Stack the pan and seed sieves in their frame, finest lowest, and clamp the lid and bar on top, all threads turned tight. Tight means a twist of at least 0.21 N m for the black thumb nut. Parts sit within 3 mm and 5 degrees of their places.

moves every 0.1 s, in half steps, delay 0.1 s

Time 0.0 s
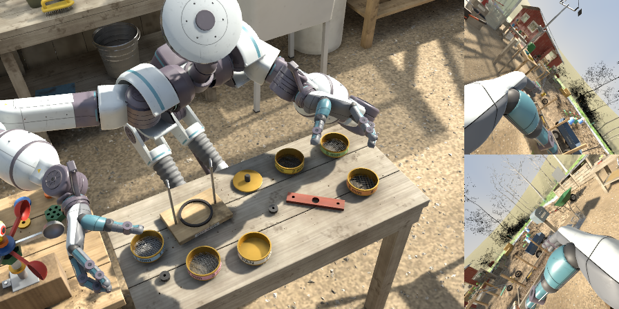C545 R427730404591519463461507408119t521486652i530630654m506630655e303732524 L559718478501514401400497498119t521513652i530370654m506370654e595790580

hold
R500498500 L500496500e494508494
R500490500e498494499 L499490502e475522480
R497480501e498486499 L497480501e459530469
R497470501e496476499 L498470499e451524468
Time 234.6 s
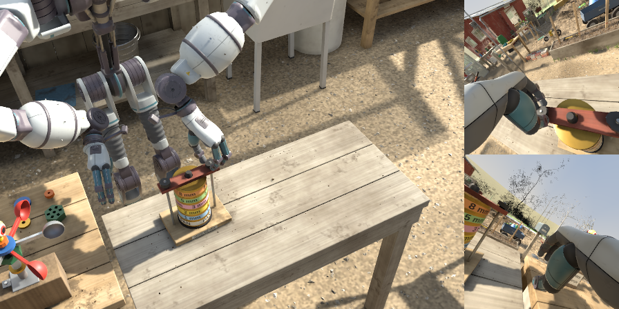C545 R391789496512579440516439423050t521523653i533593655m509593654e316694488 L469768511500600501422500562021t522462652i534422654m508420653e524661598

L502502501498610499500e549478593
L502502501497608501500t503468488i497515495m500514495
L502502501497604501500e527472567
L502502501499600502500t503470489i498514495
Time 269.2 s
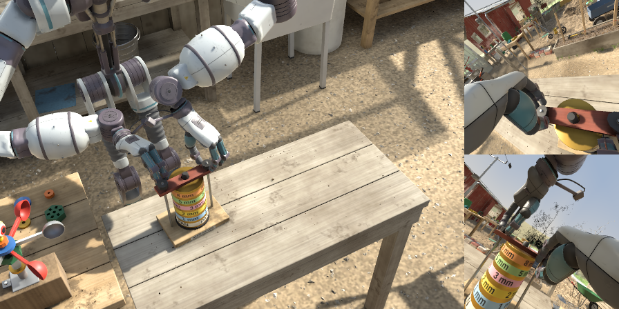C545 R432777501543567440539426446011t522542654i533573655m509574654e285749520 L467768511500600500409500541029t522466653i533417655m509416654e525683596

Lm500509500
Li501500500m500504500
Lt500497500i500501500
Lt501482496i499508498m499507497
Lt503469490i498515495m499513494
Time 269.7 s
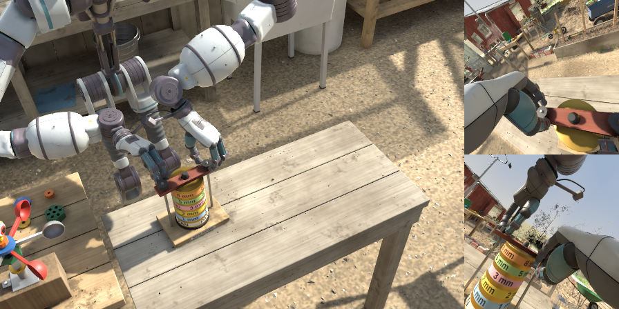C545 R432777501543567439539425446011t522542654i533573655m509574655e285749520 L467768511500600500409500541027t522467653i534420655m509421655e525683596

Rm501501500 Lt503468488i498516494m499516493
Lt503472490i498515495m499514494
Lt503470489i497516495m499516493
Rm500501500
Lt504469489
Lt504466487i497518494m499517493
L500500500500504500500
L500500500500528500500e514486521
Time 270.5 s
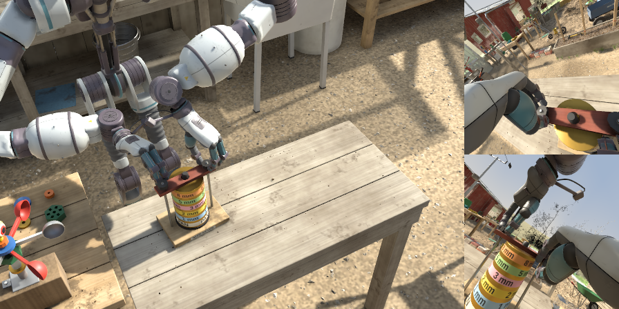C545 R432777501543567440539426446010t522542654i533573655m509573654e285749520 L467768511500600500409500541020t521463652i533422654m508422654e525683596

L500500500500550500500
L500500500500542500500
hold
L499500497
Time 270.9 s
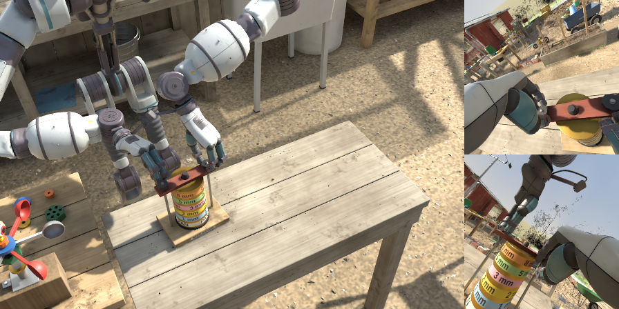C545 R432777501543567439539426446010t522542654i533573655m509573654e285749520 L467768512501600500422500563019t526462653i533421655m507424653e529681602

Lt498467487i498520493
Rm499501501 L499500497500506500500
L498500499500536500500t497467487e516486530
L498500499500566500500
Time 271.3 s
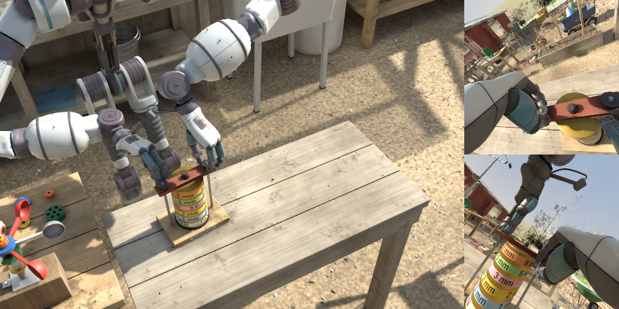C545 R432777501543567440539426446010t522542654i533573655m509573655e285749520 L467768511501600500424500565019t526462653i534421655m507424653e530680604

L498500499499584502500e536478572
L499500502499582502500t495467487m501514494
L497498501497554501500
Rm501502500 Lt491468487m501512494
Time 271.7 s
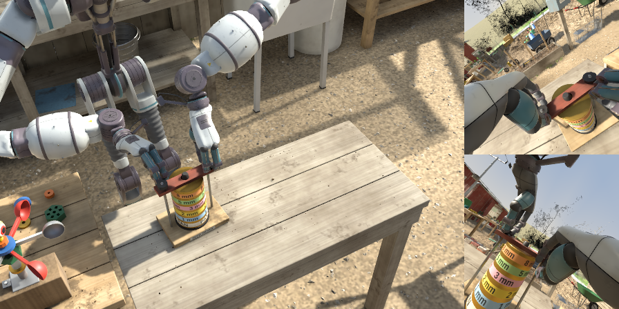C545 R432777501543567440539426446010t522542654i533573655m508573655e285749520 L467768511501600501463500593018t529461652i534420655m507426653e535677614

R501500498 L496498499499506502500
Lt488468487i497522492
Rm501503501
hold
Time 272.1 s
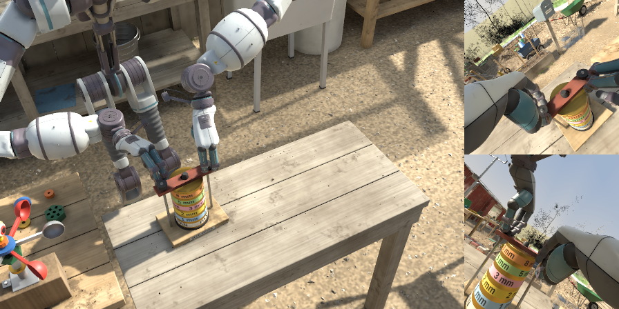C545 R432777500543567439539426446010t522542654i533573655m509572654e285749520 L467768511500600500472500596018t529461652i534420655m507425653e536677617

L496500501500496500500t495482494i498512496m501507497
Rm501504502 L496500501500486500500t499498500i500501500m500501500
L496498501502482501500t500501500i500499500m500499500e492498485
hold
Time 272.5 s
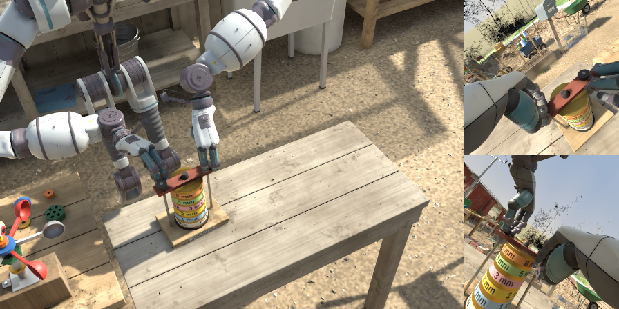C545 R432777501543567439539426446010t522542654i533573654m509573654e285749521 L467768511500600499465501594021t529462653i534419655m507424654e535677615

L498496499t500500499i500500499m500500499
Lt500501500i500499500m500500499
Rm500503501 L500494500t500504500i500496500m500497499
Lt496509501i499492500m501490500
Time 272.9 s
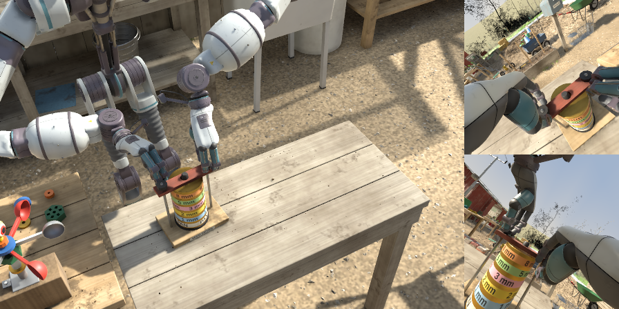C545 R432777500543567439539426446011t522542654i533573655m510574655e285749521 L467768511500600500463500593024t530464653i534417655m507422654e535676615

Ri501500500 Lt494509501m502487500
Rm499501500 L500502500t494506501i499497500
Lt496503500m501497501
Lt497501500i500501500
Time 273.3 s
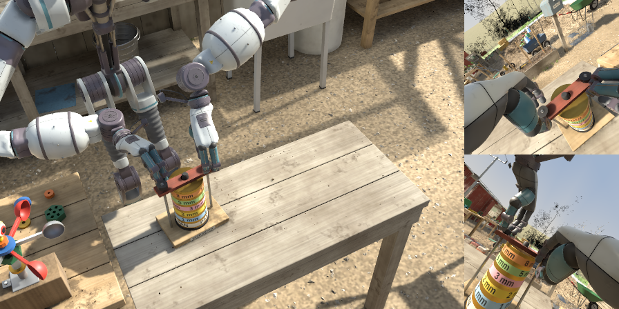C545 R432777500543567439539426446011t522542654i534573655m509575655e285749521 L466767511500600500463500593042t524472654i533410655m508410654e535676615

Rm500499500 Lt498496500i500502500m500500501
L501502498t499495500i500505500m500503500
Rm500499499 L501504496t500499500i500501500m500502500
Rm500499499 L501504496t500492498i500505499m500506498
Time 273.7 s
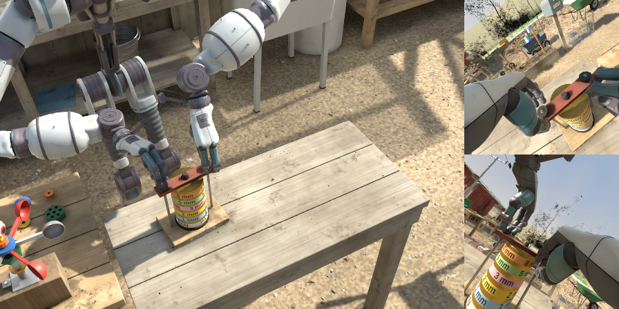C545 R432777500543567440539426446011t522542654i534573655m509574655e285749521 L466768511500600500463500593037t522470654i533414655m509411655e535677614

Lt500499500i500502500m500501500
Ri499500500 Lt500499500i500501500m500501500
Lt501492498i500504499m500504499
Lt502477493i499511497m500511496
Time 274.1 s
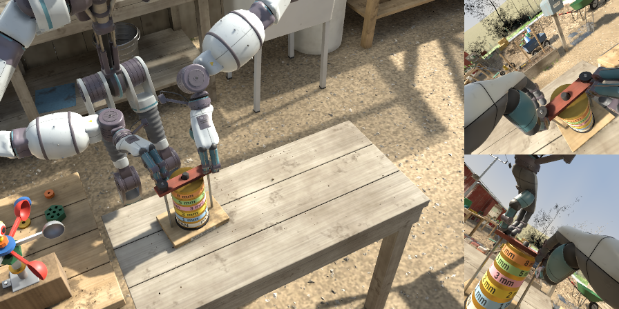C545 R432777501543567440539426446011t522542654i534574655m509574654e285749520 L467768511500600500463500593033t522468653i533416655m509414654e535677614

Lt503465488i498517495m499517494
L501500498t503467487i498515495
Lt503467487i498516495m499514495
Li498516495m500514495
hold
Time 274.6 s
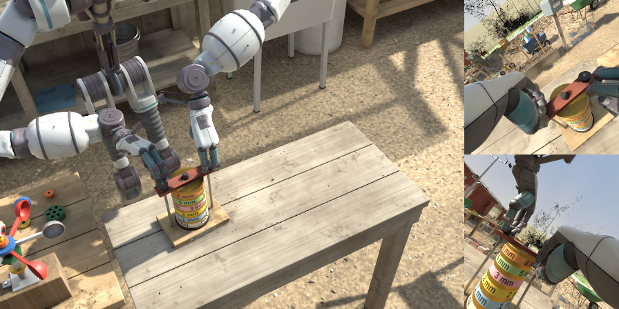C545 R432777501543567440539426446011t522542654i533574655m509574654e285749520 L466768511500600500463500593021t522462652i533420653m508419653e535677614

hold
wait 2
L503500497500510500500
L503500497498532499500e510488522
L503500499498550499500
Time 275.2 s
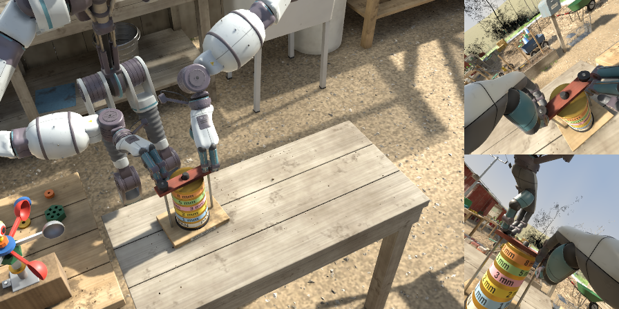C545 R432777501543567440539426446011t522542654i533574655m509574654e285749520 L467768511500600500472500596021t524462652i533421653m508420653e536676616

L501498498500558500500
L501498498499550502500
L499498497499528502500t497468487
hold
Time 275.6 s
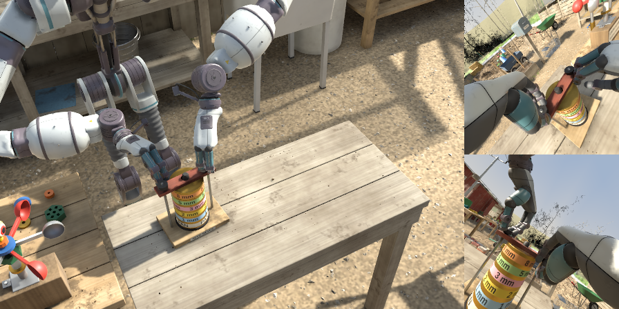C545 R432777501543567440539426446011t522542654i533574655m509574654e285749520 L467768511500600500502500600020t528461652i533420654m508422653e537673621

hold
Lt494469487i498518494
L496498499500512500500
L498500499500532500500e497472501
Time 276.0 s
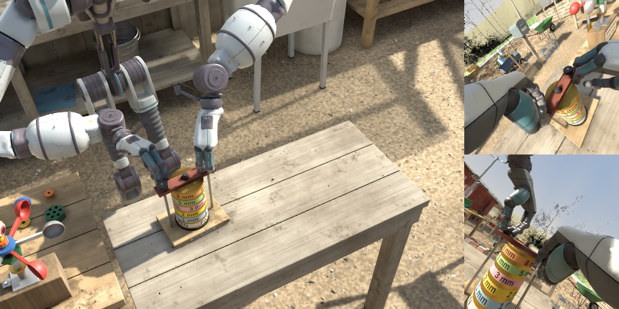C545 R432777500543567440539426446011t522542654i533574655m509574654e285749520 L467768511500600500505500600019t528460652i534420654m508422653e538673621

L498498499500538500500t493469488
L496498499500526500500
hold
Ri501500500 Lt491470488m501510496
